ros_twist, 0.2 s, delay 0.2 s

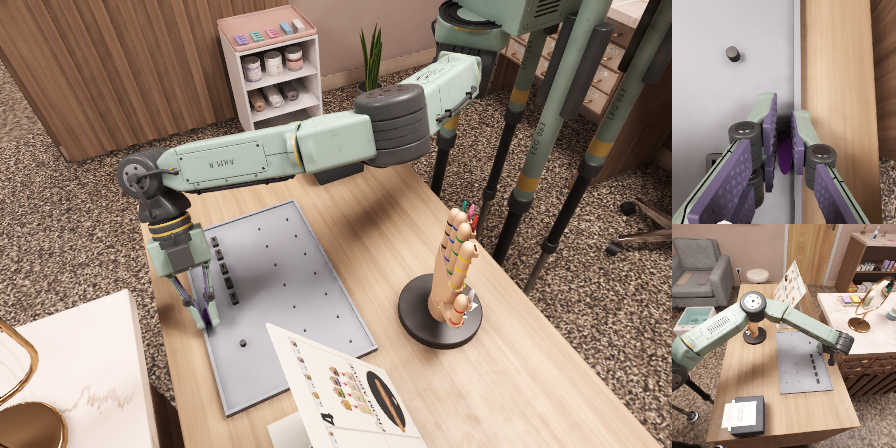R 848 154 34, 4 53 -85, 100 -7 0, 10. Base. Camera 815 594 658, -30 -61 -74, -88 47 -3

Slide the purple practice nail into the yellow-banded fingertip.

twist: {linear: {x: 0.002, y: 0.000, z: 0.010}, angular: {x: 0.00, y: 0.00, z: 0.00}}
gripper: {position: 0.010}
cmd_vel: {linear: {x: 0.000, y: 0.000}, angular: {z: 0.00}}
